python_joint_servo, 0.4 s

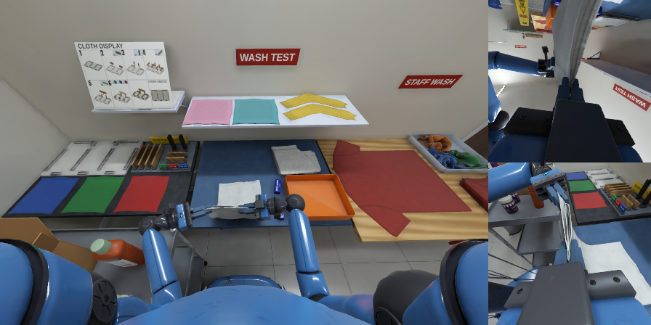R joints -4 -7 113 64 -88 -81, 402 11 1023, 8 91 -41, 99 -2 14, 9. L joints 30 -13 108 85 -100 87, 397 149 1036, 35 -93 -11, 93 34 13, 7. Torso joints 766. Base. Head 0 50. Camera 107 0 1688, 64 0 -77, 0 -100 0
right.servo_j([-0.078, -0.130, 1.970, 1.123, -1.537, -1.409])
right.gripper.move(0.009)
left.servo_j([0.532, -0.219, 1.881, 1.480, -1.747, 1.516])
left.gripper.move(0.007)
torso.move(0.766)
base.move(0.000, 0.000, 0.000)
head.move(0.000, 0.871)

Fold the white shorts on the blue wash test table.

right.servo_j([-0.107, -0.076, 1.918, 1.114, -1.510, -1.396])
right.gripper.move(0.005)
left.servo_j([0.538, -0.159, 1.826, 1.482, -1.752, 1.521])
left.gripper.move(0.006)
base.move(-0.018, -0.011, 0.000)
